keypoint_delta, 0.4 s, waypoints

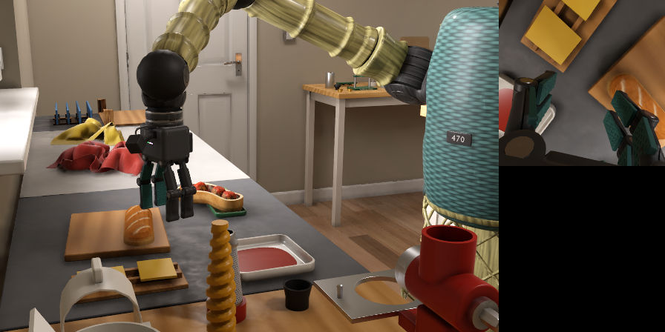R -148 319 988, -1 100 0, -64 -1 77, 76. Base. Camera 420, 0 24 97, 100 0 0

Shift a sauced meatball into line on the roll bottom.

R505501573526500533475499467 B500500500
